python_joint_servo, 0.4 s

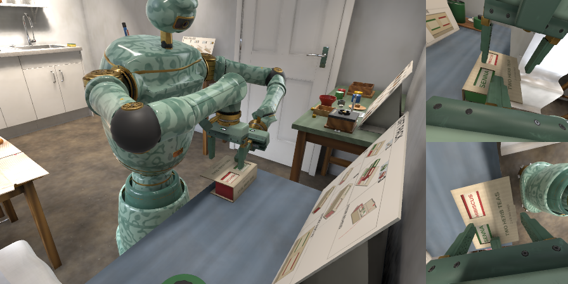R joints 105 32 -86 120 -126 115 -38, 430 -95 79, -1 -1 -100, -100 1 1, 90. L joints 97 40 -105 117 128 -12 129, 445 -41 64, 1 -93 -36, -100 -2 0, 0. Torso joints 191. Base. Camera 750 -671 456, -48 76 -44, 84 54 2
right.servo_j([1.840, 0.552, -1.504, 2.102, -2.196, 2.002, -0.669])
right.gripper.move(0.090)
left.servo_j([1.694, 0.694, -1.837, 2.048, 2.239, -0.208, 2.259])
left.gripper.move(0.000)
torso.move(0.191)
base.move(0.000, 0.000, 0.000)

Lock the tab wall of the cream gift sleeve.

right.servo_j([1.831, 0.537, -1.538, 1.975, -2.205, 1.957, -0.756])
left.servo_j([1.703, 0.687, -1.853, 2.043, 2.236, -0.209, 2.267])
